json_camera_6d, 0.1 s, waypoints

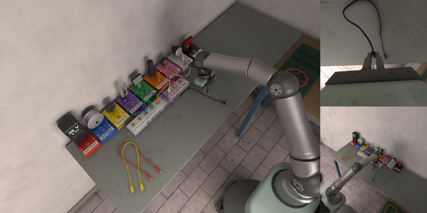R 246 -86 1196, 21 59 78, 65 -68 34, 12. Camera 1117, -7 -50 -86
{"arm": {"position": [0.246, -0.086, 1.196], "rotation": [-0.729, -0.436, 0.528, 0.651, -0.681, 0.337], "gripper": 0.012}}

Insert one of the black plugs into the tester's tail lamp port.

{"arm": {"position": [0.187, -0.122, 1.234], "rotation": [-0.622, -0.732, 0.278, 0.782, -0.565, 0.263], "gripper": 0.000}}
